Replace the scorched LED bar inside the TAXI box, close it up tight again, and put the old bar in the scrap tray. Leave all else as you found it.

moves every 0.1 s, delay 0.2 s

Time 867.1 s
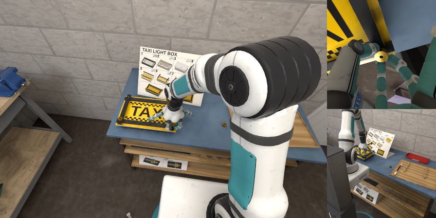C552 R511674361500600500512500401023t500481648i613464629m511516647r488516647l387464629e535536296 E508553

R500498499500526500500t500513493i494502505m493491494r506491494
R501498499500540501500i494502505l506502505
R501498498500549501500t500513493i494502505m492490494r506490495l506502505
R501498499500552500500t500514492i494502505m491490493r506489494l506502505
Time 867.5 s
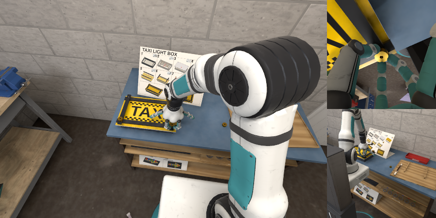C552 R511674361500600500482500402021t500482646i607465634m511515646r490516646l392465633e535536296 E508553

R500498499500552500500i494502504m492490493l506502504
R500498499500552500500i494502504l507502504
R501498499500553500500i493502504l507502504
R501498499500553500500i493502504l507502504
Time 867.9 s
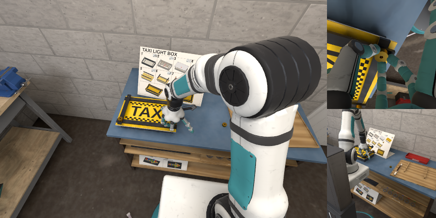C552 R511674361499600500419500441020t500482646i600468639m511514646r490515646l400468639e535536296 E508553

R501498499500552500500i493502504l507502504
R501498499500552501500
R501498499500552501500i496501502l504501502
R501498499500552500500
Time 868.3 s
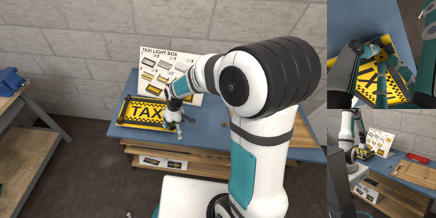C552 R511674361500600500401500515020t500482646i592470644m511514646r490515646l408470644e535536296 E508553

R501498499500552500500
R501498499500553501500
R501498499500553501500
R501498499499552500500
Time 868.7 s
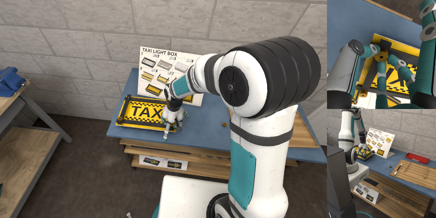C552 R511674361500600501440499580020t500482646i590470645m511515646r490515646l410471645e535536296 E508553

R501498499499552500500
R501498499500552501500
R501498499501552501500
R501498499500552500500i499501500m491490493r505489494
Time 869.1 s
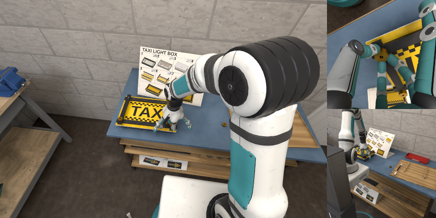C552 R511674361500600500513500599020t500482646i590470645m511514646r490515646l411471645e535536296 E508553

R501498499500553500500
R501498499500553500500
R501498498500552500500
R501498498500552501500
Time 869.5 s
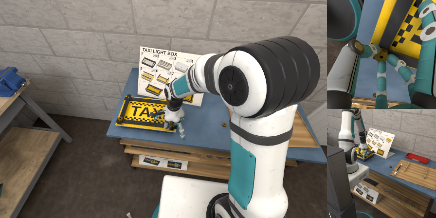C552 R511674361500600500579500561020t500482646i588471645m510515646r489515646l411471645e535536296 E508553

R501498498500552501500
R501498498500552500500
R501498499500552500500
R501498498500553500500
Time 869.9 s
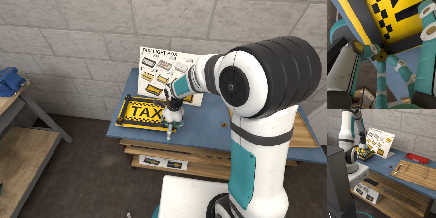C552 R511674361499600500599501489020t500482646i588471645m510515646r489515646l411471645e535536296 E508553

R501498498500553500500
R501498499500546500500
R501498499500526501500
R500498498500509501500
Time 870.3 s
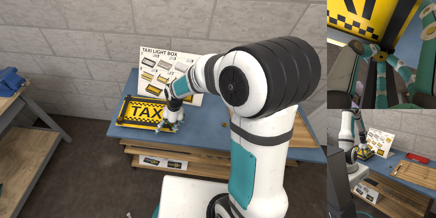C552 R511674361500600500564500423020t500482646i589471645m510515646r489515646l411471645e535536296 E508553

R500498498500501500500
hold
hold
R501498499500498500500t500509495m495493495r503493496
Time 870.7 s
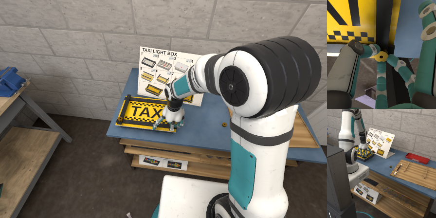C552 R511674361500600500552501414020t500482646i588471645m510515646r489515646l411471645e535536296 E508553

R501498499500492500500t500502499m499498499r501498499
R500498499500474500500t500499500m500501500r500501500
R500498499500456500500m501500500r500501500
R501499499500448500500m501500500
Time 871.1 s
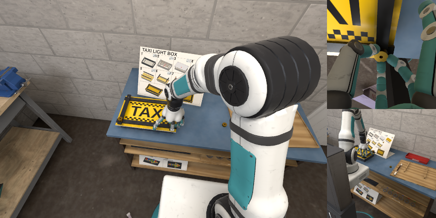C552 R511674361500600500560500420022t500481646i589471645m511515646r488515646l411471645e535536296 E508553

R501499499501446500500t500499499m501500499r500501499
R501499499501446500500t500497499i502499499m502502499r499502499l498500499
R501499498500446500500t500497500r498503500
R501499499500445500500r499502500
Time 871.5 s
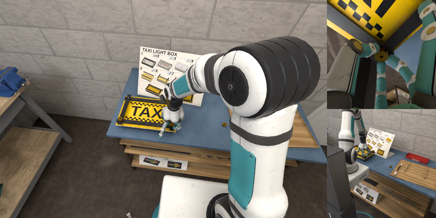C552 R511674361500600501599500483025t500480646i589471645m512517646r488516646l411471645e535536296 E508553

R501499499500445500500i510497495m501501501l490496494
R501499499500446500500i513496492r500500501l485495491
R501499499500446500500i513496492l485495490
R501499499501446500500i512496492l489496491
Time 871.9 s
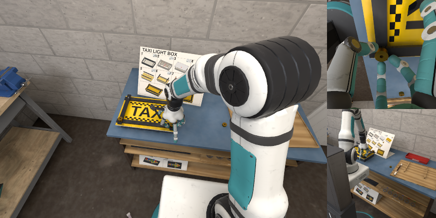C552 R511674361500600500580500560030t500477646i595469642m514519646r487519646l404469642e535536296 E508553

R501499499501446500500i509497493l492497493
R501499499500445500500i507498494
R501499499500445500500
R501499499500446500500l498500499
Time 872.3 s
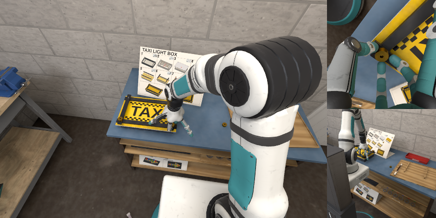C552 R511674361499600501513499599030t500477646i609465633m514519647r486519647l390464631e535536296 E508553

R501499499501446500500l499500499
R500499499501446500500
R500499499500446499500
R501499499500446499500
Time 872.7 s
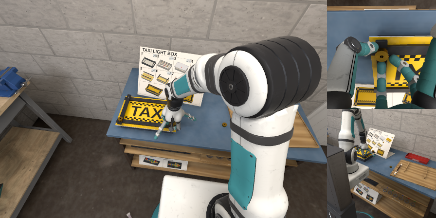C552 R511674361499600500437499578030t500477646i612464630m514519647r486519647l388464629e535536296 E508553

R501499499501446500500
R501499498501446500500
R501499499500445500500
R501499499500445500500
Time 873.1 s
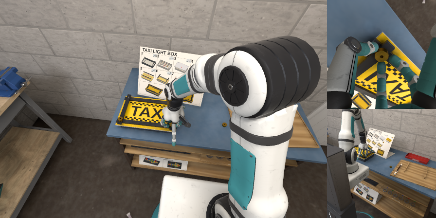C552 R511674361499600501400499509030t500477646i612464630m514519647r486519647l388464629e535536296 E508553

R501499499500446500500
R501499499501446500500
R500499499501446500500
R501499499501446500500
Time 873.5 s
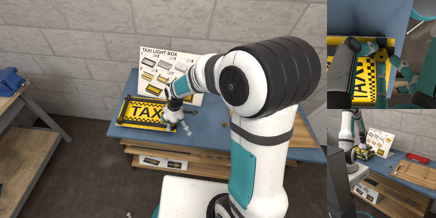C552 R511674361499600500425500434030t500477646i612464630m514519647r486519647l387464629e535536296 E508553

R501499499500449500500
R501499499500468500500
hold
hold
